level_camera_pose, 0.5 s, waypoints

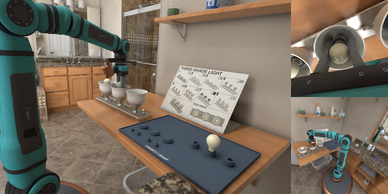R -139 216 1029, 0 100 0, 54 0 -84, 44. Base. Camera 1156, 1 26 97, 100 -5 0
R465554507500600500554500416044 B500500500

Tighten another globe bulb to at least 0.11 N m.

R465554507500600500441500419038
